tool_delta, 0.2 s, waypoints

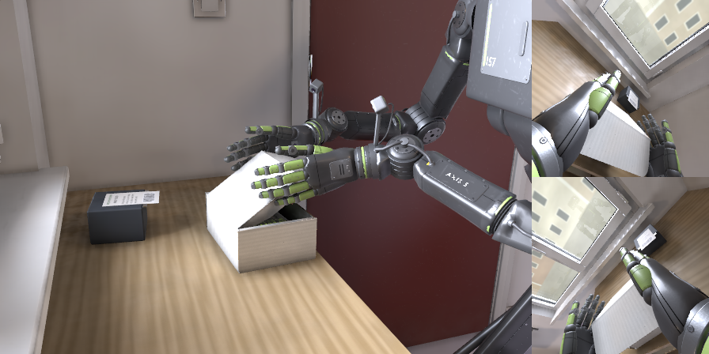R 17 277 1012, -15 10 -98, -98 15 16, 29, tips 55 104 74, 27 143 97, 4 153 102, -18 144 99, -40 122 86. L 40 278 958, -68 13 72, 71 -13 70, 30, tips 55 -104 74, 27 -144 97, 4 -153 102, -18 -142 100, -39 -122 86. Base. Camera 458, 0 31 95, 100 1 0

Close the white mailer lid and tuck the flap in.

R484498499505477487500t500500500i500500500m500500500r498494506l501498503 L483501501498478512499t500500500i500500500m500500500r496504504l503503503 B500500500
